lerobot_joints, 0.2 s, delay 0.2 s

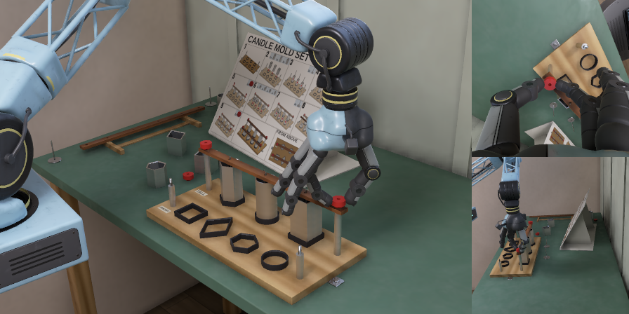R joints -31 61 -81 113 66 71 139, 613 -229 147, 1 0 -100, -83 56 -1, 20, tips 0 -24 175, 30 95 177, 0 19 177, -30 108 170. Torso joints 519. Base. Camera -111 -983 719, 50 75 -43, 82 -57 -5
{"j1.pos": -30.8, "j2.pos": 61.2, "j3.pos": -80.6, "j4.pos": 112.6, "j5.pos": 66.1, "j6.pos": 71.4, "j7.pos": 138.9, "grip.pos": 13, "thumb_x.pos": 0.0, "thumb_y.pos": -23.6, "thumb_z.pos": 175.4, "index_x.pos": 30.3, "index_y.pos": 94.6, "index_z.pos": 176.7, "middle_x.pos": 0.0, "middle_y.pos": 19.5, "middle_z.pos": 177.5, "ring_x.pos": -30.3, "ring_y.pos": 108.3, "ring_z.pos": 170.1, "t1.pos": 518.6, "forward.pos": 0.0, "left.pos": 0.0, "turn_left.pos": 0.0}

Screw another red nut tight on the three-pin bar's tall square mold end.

{"j1.pos": -30.7, "j2.pos": 60.8, "j3.pos": -80.4, "j4.pos": 112.5, "j5.pos": 65.8, "j6.pos": 71.1, "j7.pos": 137.1, "grip.pos": 5, "thumb_x.pos": 0.0, "thumb_y.pos": -23.7, "thumb_z.pos": 175.5, "index_x.pos": 30.3, "index_y.pos": 95.3, "index_z.pos": 176.1, "middle_x.pos": 0.0, "middle_y.pos": 19.0, "middle_z.pos": 177.4, "ring_x.pos": -30.3, "ring_y.pos": 108.8, "ring_z.pos": 169.8, "t1.pos": 518.5, "forward.pos": -0.1, "left.pos": 0.0, "turn_left.pos": 0.0}
